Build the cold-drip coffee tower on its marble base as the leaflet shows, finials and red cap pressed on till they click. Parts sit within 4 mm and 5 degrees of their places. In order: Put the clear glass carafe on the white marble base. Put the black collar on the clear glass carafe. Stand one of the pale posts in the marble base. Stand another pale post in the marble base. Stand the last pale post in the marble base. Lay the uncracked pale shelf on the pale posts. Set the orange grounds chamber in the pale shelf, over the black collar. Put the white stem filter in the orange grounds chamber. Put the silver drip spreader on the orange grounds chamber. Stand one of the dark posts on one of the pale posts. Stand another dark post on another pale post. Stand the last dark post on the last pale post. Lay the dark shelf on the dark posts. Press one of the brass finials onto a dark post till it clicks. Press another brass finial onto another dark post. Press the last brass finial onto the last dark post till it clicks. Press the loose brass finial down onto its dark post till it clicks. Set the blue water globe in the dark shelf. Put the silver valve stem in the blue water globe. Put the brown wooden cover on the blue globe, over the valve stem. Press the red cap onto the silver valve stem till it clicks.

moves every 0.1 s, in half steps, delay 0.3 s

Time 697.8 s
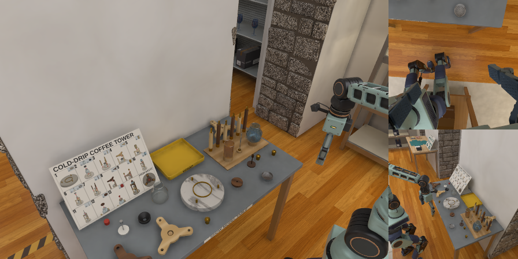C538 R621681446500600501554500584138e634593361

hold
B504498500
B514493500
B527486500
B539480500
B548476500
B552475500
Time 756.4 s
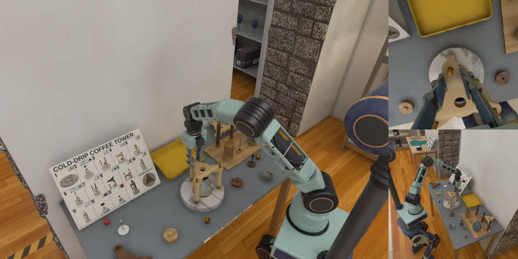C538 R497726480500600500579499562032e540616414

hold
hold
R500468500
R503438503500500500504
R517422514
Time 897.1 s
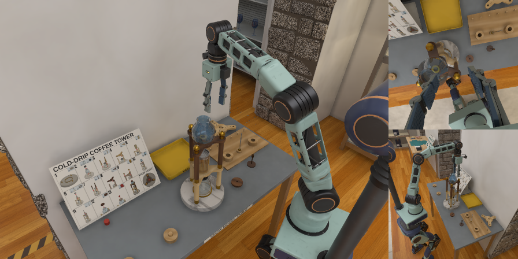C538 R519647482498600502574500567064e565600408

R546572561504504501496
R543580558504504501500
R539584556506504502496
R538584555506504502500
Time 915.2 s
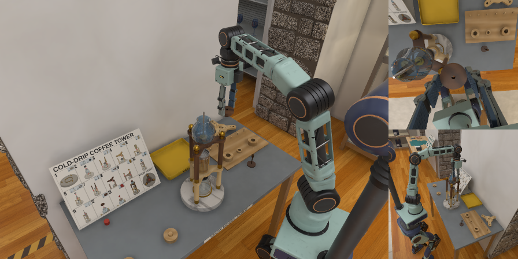C538 R528649480500600501565500576056e573597406

R432486470
R447508480499496502500
R469512490
R490504497
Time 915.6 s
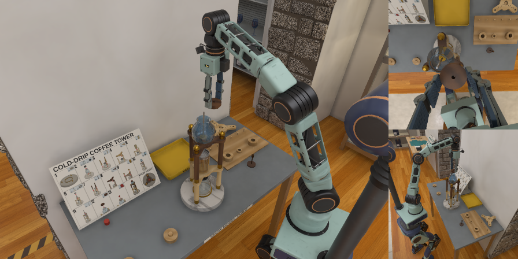C538 R514636472501600501561499580056e563601408

hold
hold
R498512499
R497520497
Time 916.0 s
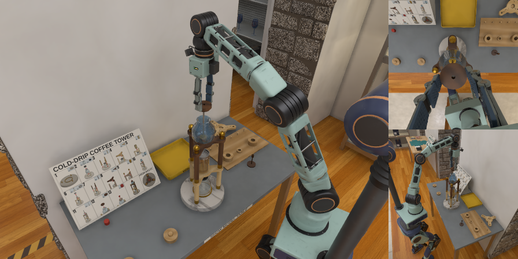C538 R506637469500600500559500581056e559603408

R498520499
R500516500
R500514500
R500516500e498500490
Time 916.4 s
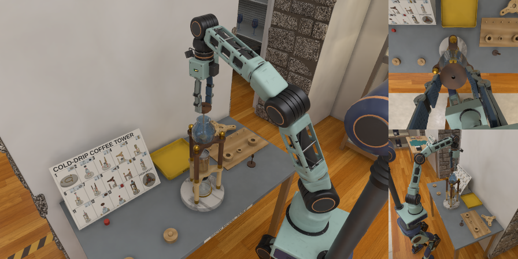C538 R506639469500600500559500581056e560602407

R500524500
R500528500
R502522501505500504500
R500512500508500509500
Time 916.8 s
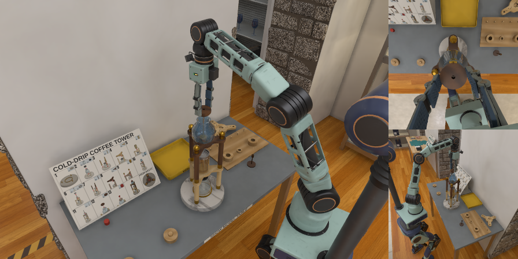C538 R506643469500600500559500581056e560602406

R503508497508500512500
R503508500507500511500
R503508500
R500506500502500501500
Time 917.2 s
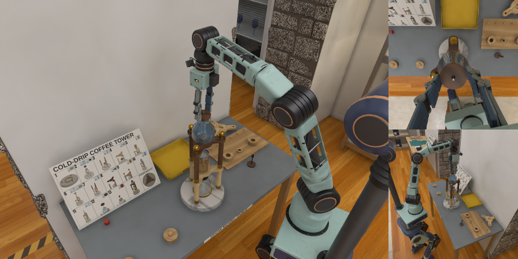C538 R506647469497600503559499581056e564600403

R503504497
R505502497
hold
R500502500
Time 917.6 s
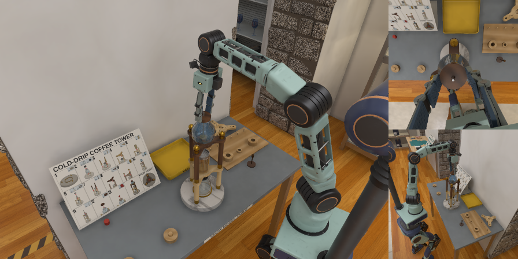C538 R506649468492600506559500581056e570597401

R500502500497500495500
R499504502494500492500
R495506503490500490500
R496508502492500488500
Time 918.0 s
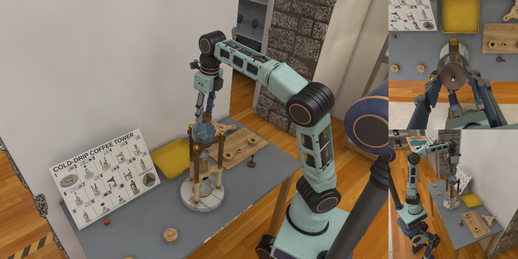C538 R507649468492599506559500581056e572597401

R496508502
R497506500
hold
R500504500
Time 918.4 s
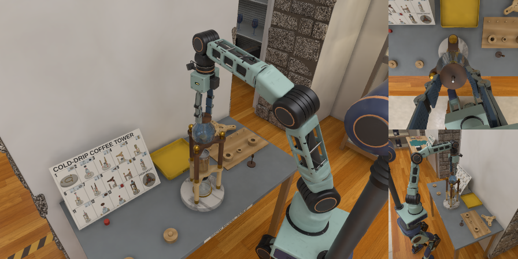C538 R506651468500600500559500581056e563601403

hold
hold
R499504502500500500514
hold
hold
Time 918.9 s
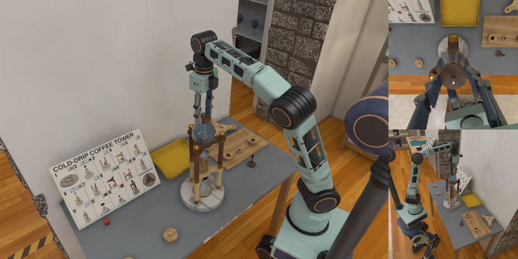C538 R506651468500600500559500581056e562601404

hold
hold
hold
hold
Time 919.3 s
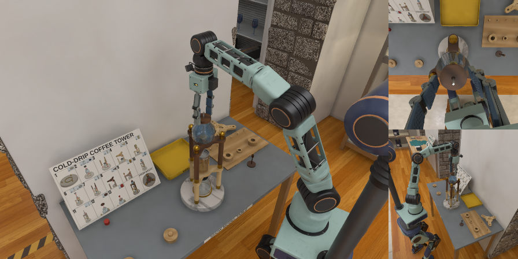C538 R506652469500600500559500581070e562601404

hold
R500466500
R494438501
R465450502503498503500
R429484504503494505497
R409520503503492505497
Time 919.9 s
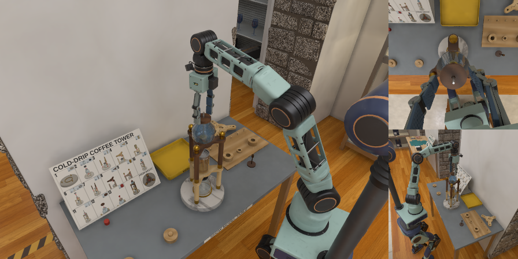C538 R506649469500600500559500581070e561601404

R402546502505490507500e444536508
R404562494504490508500e453532495
R411568486505492509500
R416572482505490509500
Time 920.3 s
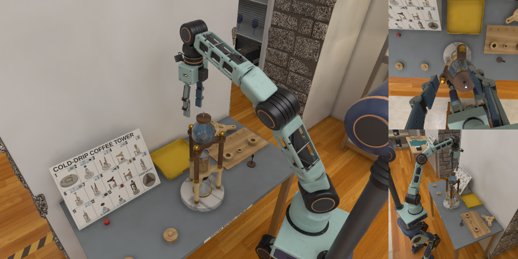C538 R494644469497600502556500583067e552606409

R420576478505488512497
R422582475505488512500
R429580470505490512500
R430582468507490511500
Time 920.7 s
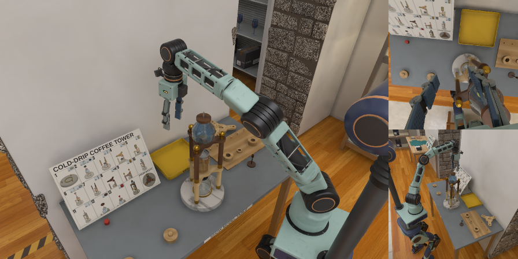C538 R474658467492599505550500586067e543612407

R431584467507490511500
R433586465504490511500e475524471
R434586467504490511500
R434586467504490511500
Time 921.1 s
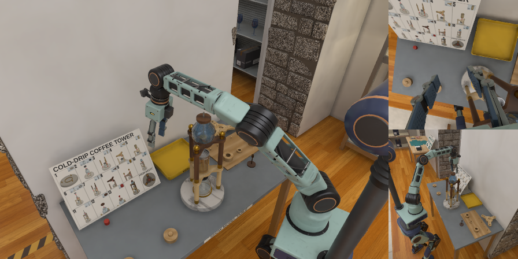C538 R458675461483598508543500590064e539616402

R436584465504490511497
R437584466504490511500
R434588467504490511500
R434586467504490511500
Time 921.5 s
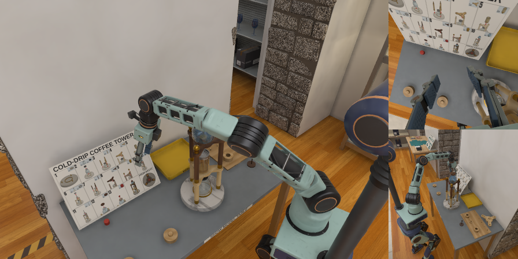C538 R444693454476597509536500593064e533622397

R434584467504490511500e465550489
R436584465504490511500e466552490
R436586465503490513497e468552495
R436586465501488514500
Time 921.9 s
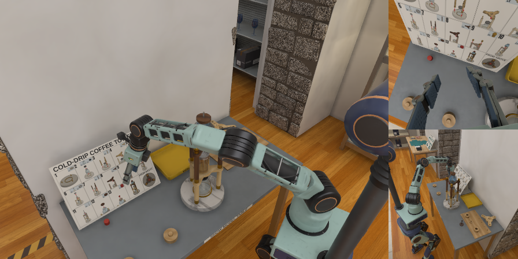C538 R430712446468594510529500596061e526630395

R437586466501488514500
R438584465503490513500
R441582464502492510500
R453568466502494507500
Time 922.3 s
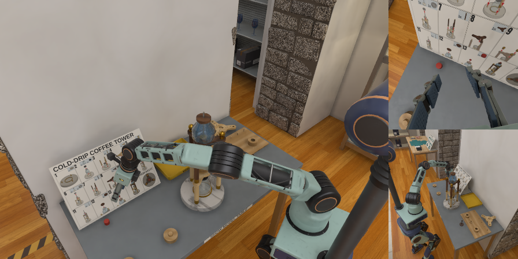C538 R416730439460591509522500598058e519642395

R466552475501496506500
R481528485
hold
hold
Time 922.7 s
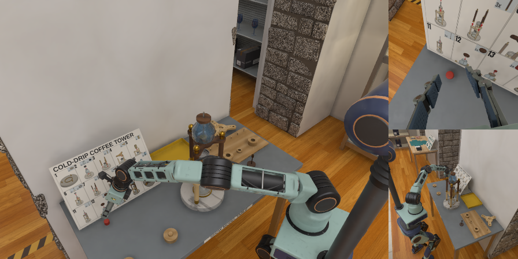C538 R404747432454589508516499599058e513657395

hold
R493524499500500500488
R488548498
R491558498
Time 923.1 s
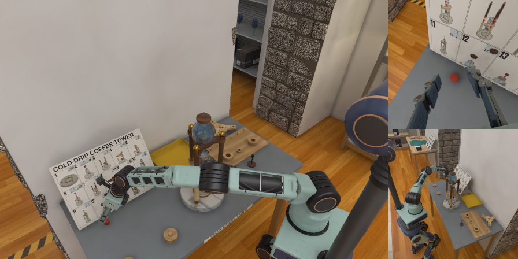C538 R401750430453588507515500599058e512660396

R497546497
R500526500
hold
hold
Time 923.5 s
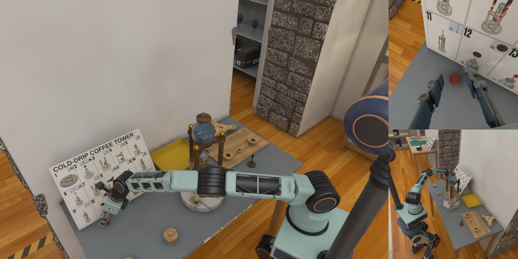C538 R400759429453588507515500599046e511667397

R500500500500500500467
hold
hold
hold
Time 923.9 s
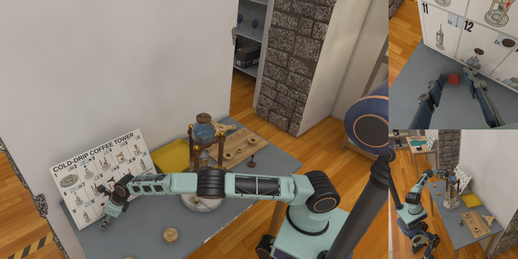C538 R400762429453588507515500599046e510669397

hold
hold
hold
hold
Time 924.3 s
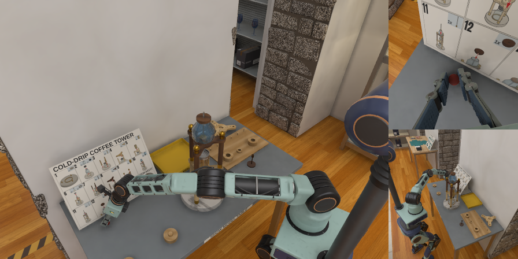C538 R400762429453588507515500599023e510669397

R503478500
R506454502500498500500e508466491
R521428507500496500500e516436487
R538416513500496500500e525410489
R552408519500494500500e532400495
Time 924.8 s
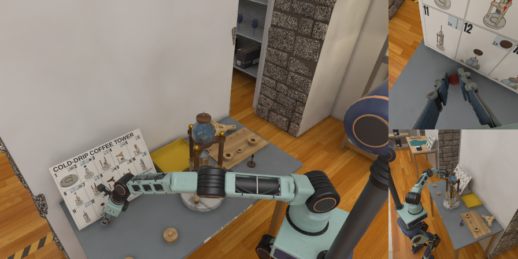C538 R400759429453588507515500599022e511667397

R558412524500494497500
R561414524500494497500
R561416524500492497500
R565414525498492499500
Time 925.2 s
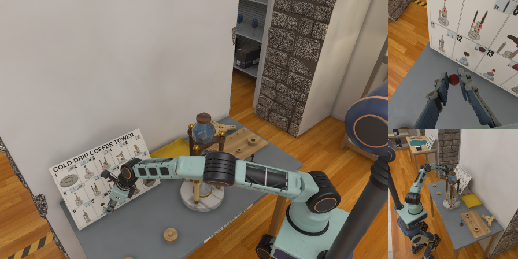C538 R409741433451587506511500599022e516650395

R564416527498494499500
R562416525500494497500
R562416525500492497500e551442504
R565416525500492497500
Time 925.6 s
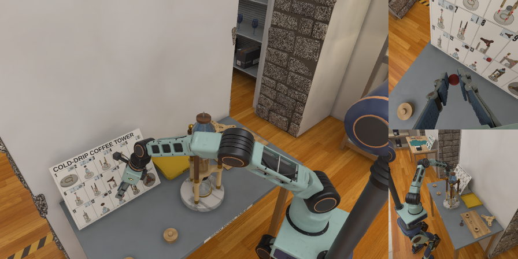C538 R422722438451587503506500600022e526630397

R563416524500494497500
R565414525501494498500
R563416524500492500500
R565416525498492499500
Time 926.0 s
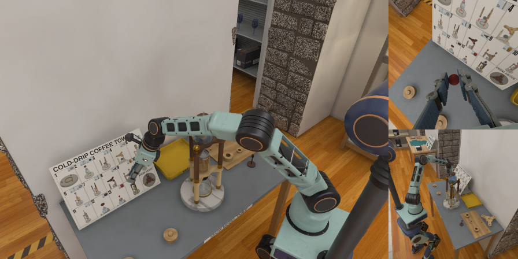C538 R436704443452588500500500600022e539616399

R566416526500494497500
R566418524500494497500
R566416524498494499500
R568416525498492499500
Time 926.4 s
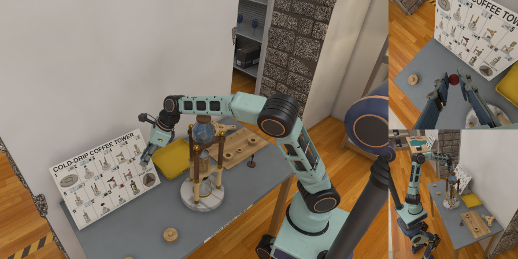C538 R450686448451587498495500600022e553606401

R568416525501492498500
R566416524501494498500
R565418525498494499500
R568420525498492499500
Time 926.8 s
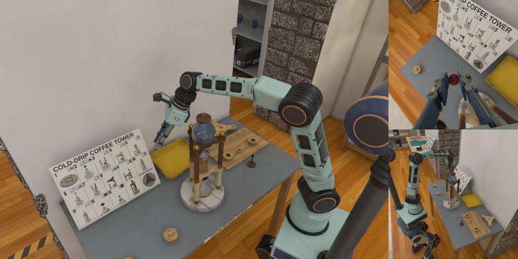C538 R465668453452587495490500599022e567599403

R571420527500492500500
R577426530501492498500
R580434529500490497500
R581446533498492499500
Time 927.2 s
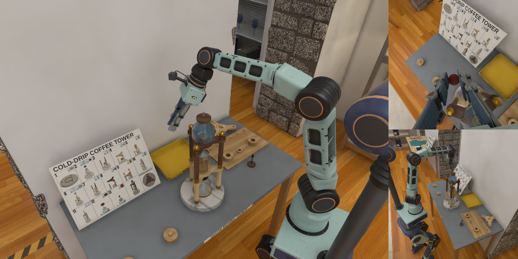C538 R480651458452587493484500599022e578595405

R584460536500494500500
R574482530500496500500
R556498523500496497500
R530504514
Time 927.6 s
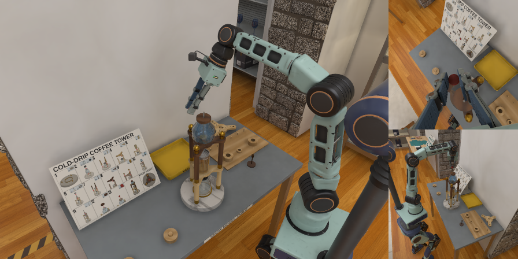C538 R497637465453588490479500598022e586594407

hold
hold
R500500500500500500500
R500502500
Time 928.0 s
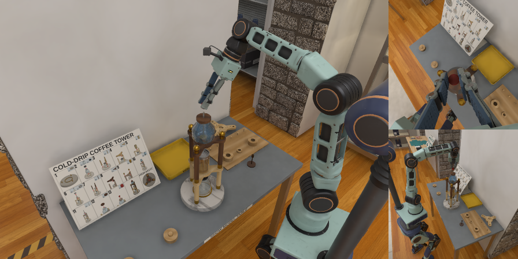C538 R507636469453588489476500597022e591593407

R500510500
R497520497
R498520499
R500516500
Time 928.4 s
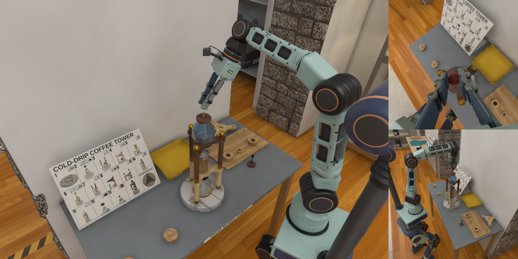C538 R507637469454588489476500597022e590593407

R500512500
R500512500
R500514500
R500512500
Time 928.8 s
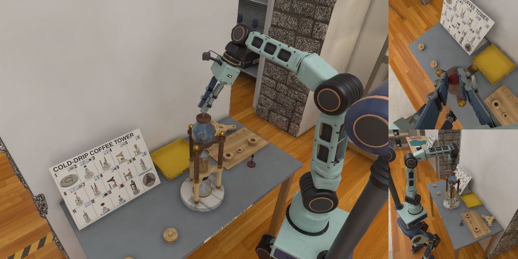C538 R507641469454588489476500597022e591593407

R500508500
hold
hold
hold
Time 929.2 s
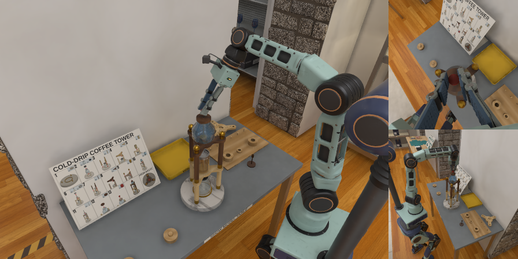C538 R507643469453588489476500597022e592593407

R500508500
R500514500
R500520500
R498524499
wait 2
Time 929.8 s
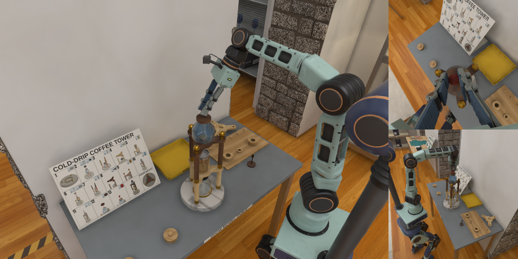C538 R507644469453587489476499597022e592593407

R499514502
R499506502
R497500500
R499494502
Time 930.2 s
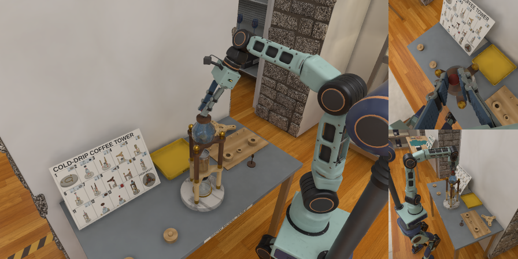C538 R507644468452587489476499597023e593593407

R500492500
hold
hold
hold
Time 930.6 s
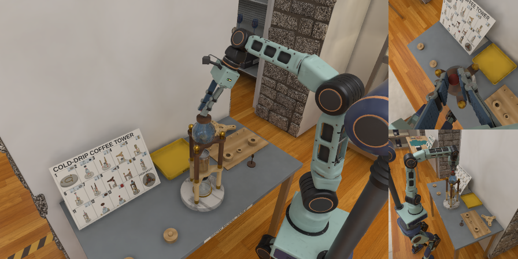C538 R507644468454588489476500597022e592593407

R500506500
R500510500
hold
hold
hold
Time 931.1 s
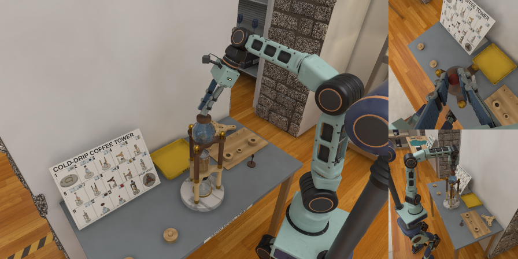C538 R507644468453588489476500597022e592593407

R500504500500500500513
hold
hold
hold
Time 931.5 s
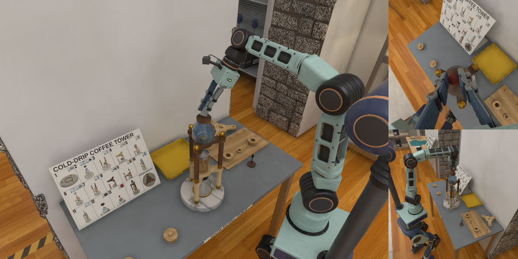C538 R507644468453588489476500597023e592593407

hold
hold
R502466501
R506438502500500500518
R522442505
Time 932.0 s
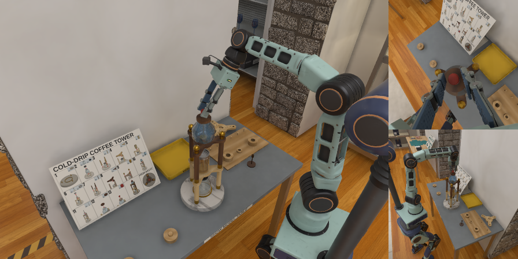C538 R507644468453588489476500597035e592593407

R532462508500500500539
R536476509
R535484508500500500540
R535488508
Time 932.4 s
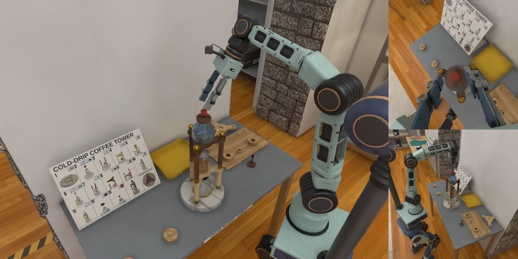C538 R510634469453588489476500597056e591593407

R538490511500500500540
R541490510
R539490509498500499526
R531492507
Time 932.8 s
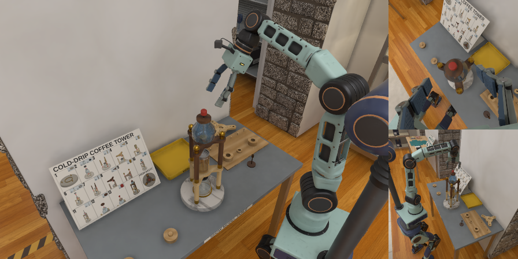C538 R518631471453588489476499597105e595593407

R522496505
R513498503
R504500501
hold
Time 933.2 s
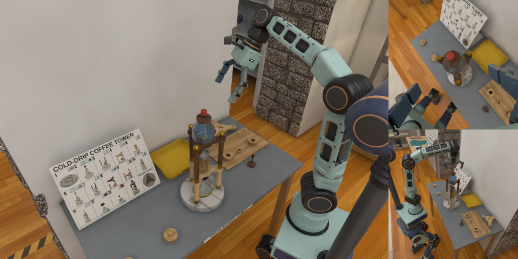C538 R525629473453588489477500597138e597593407

hold
hold
hold
hold
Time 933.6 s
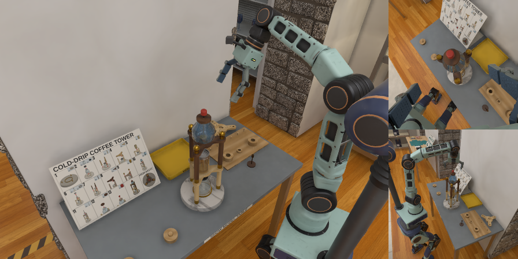C538 R526629473454588489476500597138e598593407

hold
hold
hold
hold
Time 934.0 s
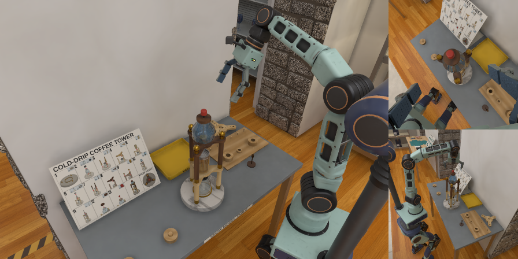C538 R526629473454588489476500597138e597593407

hold
hold
hold
hold
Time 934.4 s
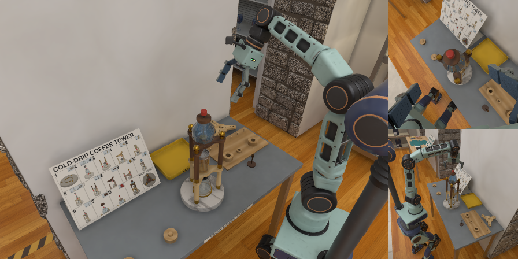C538 R526629473454588489476500597138e597593407

done
